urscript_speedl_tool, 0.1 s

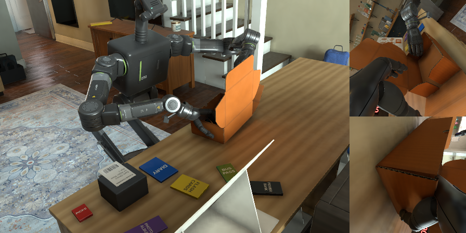R 119 698 1113, 56 66 -50, 64 3 77, 7, tips 15 31 123, 21 54 124, 4 52 124, -13 52 122, -28 54 109. L 279 570 1356, 11 91 -41, 63 25 73, 96, tips 15 12 123, 21 -105 124, 4 -106 126, -12 -103 123, -28 -101 104. Base. Camera 728, -3 48 88, 100 6 0

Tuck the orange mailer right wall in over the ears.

speedl(in_tool([0.014, -0.002, 0.005, 0.14, 0.01, -0.13]), a=5) # right
rq_move(255) # right
set_thumb([0.000, 0.000, 0.000]) # right
set_index([0.000, 0.000, 0.000]) # right
set_middle([0.000, 0.000, 0.000]) # right
set_ring([0.000, 0.000, 0.000]) # right
set_little([0.000, 0.000, 0.000]) # right
speedl(in_tool([-0.010, 0.107, -0.016, -0.10, -0.16, -0.01]), a=5) # left
rq_move(14) # left
set_thumb([0.000, -0.058, -0.001]) # left
set_index([0.000, 0.059, 0.000]) # left
set_middle([0.000, 0.057, -0.002]) # left
set_ring([0.004, 0.055, -0.002]) # left
set_little([-0.005, 0.020, 0.008]) # left
set_base([0.000, 0.000, 0.00])
